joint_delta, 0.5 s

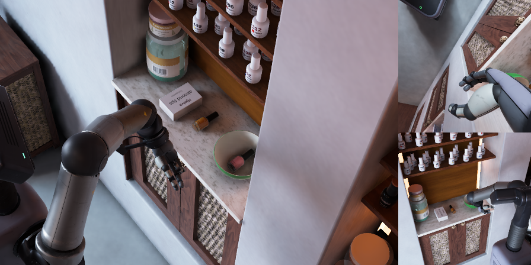R joints 154 -9 25 103 -42 -69 -18, 423 -127 152, -17 -93 -33, 40 24 -88, 38, tips 13 14 104, 20 65 106, 5 65 105, -8 34 55. Torso joints 782. Camera -75 -774 1587, 37 42 -83, 78 -63 3

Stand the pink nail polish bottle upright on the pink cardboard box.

R472496457437505524707501t500500500i499499499m500500500r500500500 T499
